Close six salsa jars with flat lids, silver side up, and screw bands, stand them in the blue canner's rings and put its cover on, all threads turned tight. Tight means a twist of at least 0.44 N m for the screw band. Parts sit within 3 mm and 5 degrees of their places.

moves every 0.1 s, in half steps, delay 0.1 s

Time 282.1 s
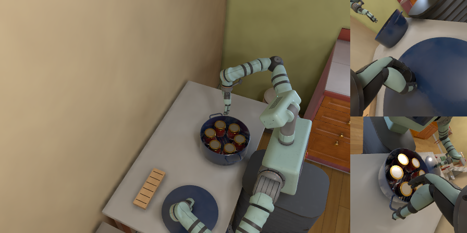C549 R562828552497598522487522403077t512495604i518584605m503584605e634782585 L506869411500600500463500407018t512476603i518444604m503446604e551831344

R482472554472546504500
R489480538479534504500
R495488525488520505500
R498492511495510504500
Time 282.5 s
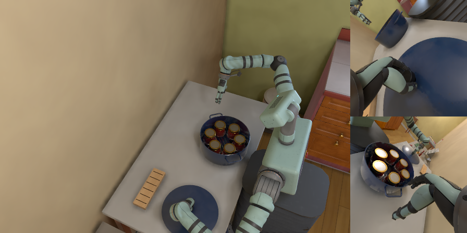C549 R557822565501600501451501413077t512495604i518584605m503584605e639781585 L506869411500600500463499407018t512476603i518444604m503446604e551831344

hold
R503498499500500500500
hold
hold
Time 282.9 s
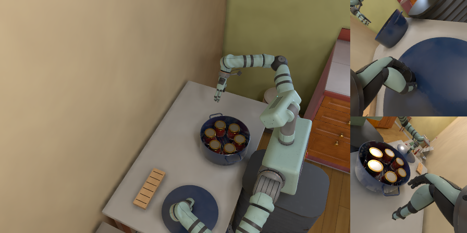C549 R557822565500600500449500414077t512495604i518584605m503584605e639781585 L506869411500600500463499407018t512476603i518444604m503446604e551831344

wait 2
L502490501e496504502
Le496504502
L504486500
L504482500
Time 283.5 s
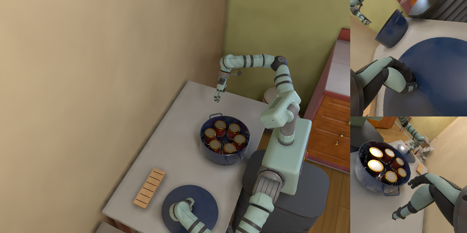C549 R557822565500600500449500414077t512495604i518584605m503584605e639782585 L506869411500600500463499407018t512476603i518444604m503446604e550832345

L504474500
L503466499
L502452501
L504442505500498500500
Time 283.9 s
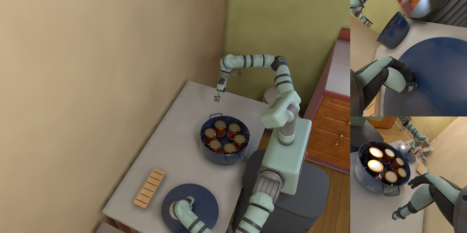C549 R557822565500600500449500414077t512495604i518584605m503584605e639782585 L506862411500600500463499407018t512476603i518444604m503446604e549827343

L512428519500492500500
L520416533502486501500
L527418548502484501500e481464505
L533428561500484500500
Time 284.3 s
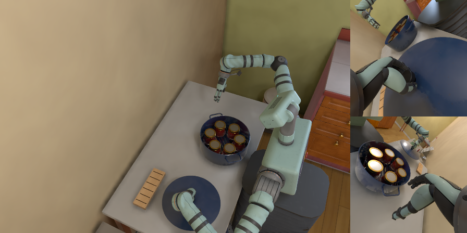C549 R557822565500600500449500414077t512495604i518584605m503584605e639782585 L510847418499600500471499404018t512476603i518444604m503446604e547818343

L539440572500484500500
L541448577501486498500
L541456580503486499500
L543460581502486501500e452490539
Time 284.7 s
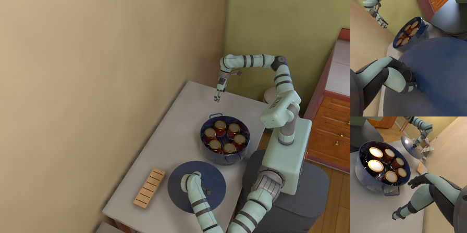C549 R557822565500600500449500414077t512495604i518584605m503584605e639782585 L518836435500600499482499402018t512476603i518444604m503446604e539810348

L547466581502488501500
L548470584503490499500
L547472586503490499500
L547476586502490501500
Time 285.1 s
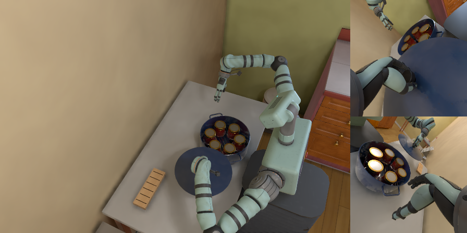C549 R557822565500600500449500414077t512495604i518584605m503584605e639782585 L526832451500600499490499401018t512476603i518444604m503446604e529809357

L549480587502490501500e442506598
L549482587503490499500
L550484585503488499500
L550484585502488501500
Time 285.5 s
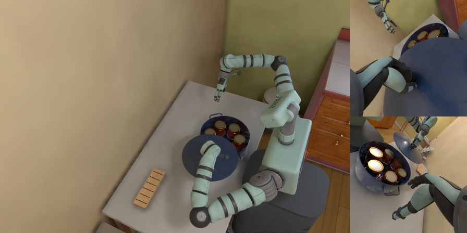C549 R557822566500600500449500414077t512495604i518584605m503584605e639781585 L537829472500600499499499400018t512476603i518444604m503446604e515808383

L552486586502490501500
L552490586502488501500e483490620
L550492585502486501500
L550496585502486501500
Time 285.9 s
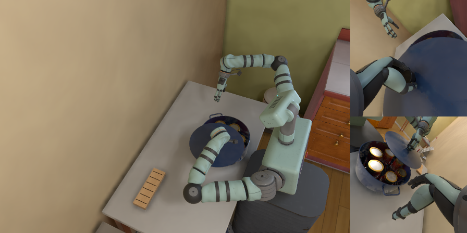C549 R557822566500600500449500414077t512495604i518584605m503584605e639782585 L547828491500600499509499400018t512476603i518444604m503446604e510804408

L551500583502486501500
L551506579502484501500
L544512568502482501500e523500588
L534518553503482499500e522510569
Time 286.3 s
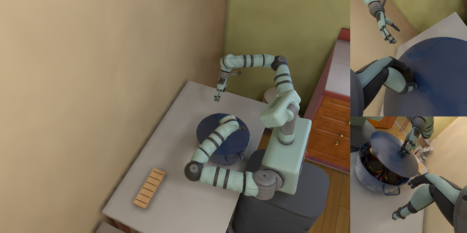C549 R557822566500600500449500414077t512495604i518584605m503584605e639781585 L557830508500600499521499402018t512476603i518444604m503446604e514800430

L521518531503486499500e518510545
L511514513502492501500e508510521
L505506503502496501500e504506509
Le501504503
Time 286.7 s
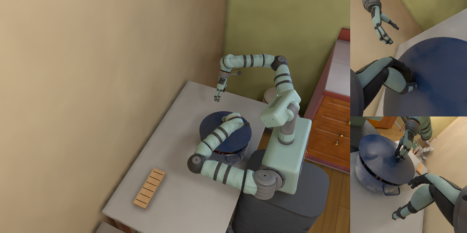C549 R557822566500600500449500414077t512495604i518584605m503584605e639782585 L560835513500600500528500404018t512476603i518444604m503446604e516802436

hold
L501492498t506465482i499525490
hold
hold
